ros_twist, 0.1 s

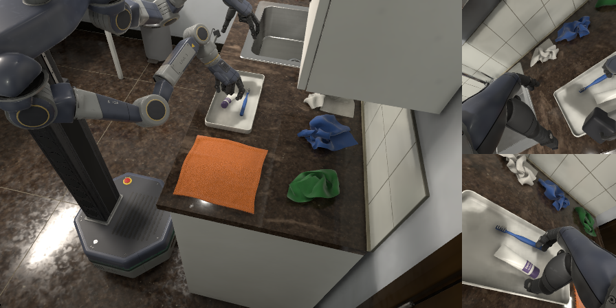R 468 235 972, 0 0 -100, 99 -17 0, 64, tips 15 7 125, 24 86 126, 6 86 125, -10 40 66, -22 39 60. L 464 408 1114, 0 0 -100, -100 0 0, 96, tips 15 12 123, 23 -106 124, 6 -106 125, -10 -40 66, -21 -39 60. Base. Camera 658 -655 1761, -11 61 -79, 97 23 3

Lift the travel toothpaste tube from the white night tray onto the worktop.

right_twist: {linear: {x: -0.003, y: 0.004, z: -0.018}, angular: {x: 0.06, y: -0.03, z: -0.07}}
right_gripper: {position: 0.055}
right_thumb: {thumb_x: 0.000, thumb_y: 0.044, thumb_z: 0.000}
right_index: {index_x: 0.000, index_y: -0.010, index_z: 0.000}
right_middle: {middle_x: 0.000, middle_y: -0.014, middle_z: 0.000}
right_ring: {ring_x: 0.000, ring_y: 0.000, ring_z: 0.000}
right_little: {little_x: 0.000, little_y: 0.000, little_z: 0.000}
left_twist: {linear: {x: 0.000, y: 0.000, z: 0.000}, angular: {x: 0.00, y: 0.00, z: 0.00}}
left_gripper: {position: 0.096}
left_thumb: {thumb_x: 0.000, thumb_y: 0.000, thumb_z: 0.000}
left_index: {index_x: 0.000, index_y: 0.000, index_z: 0.000}
left_middle: {middle_x: 0.000, middle_y: 0.000, middle_z: 0.000}
left_ring: {ring_x: 0.000, ring_y: 0.000, ring_z: 0.000}
left_little: {little_x: 0.000, little_y: 0.000, little_z: 0.000}
cmd_vel: {linear: {x: 0.000, y: 0.000}, angular: {z: 0.00}}
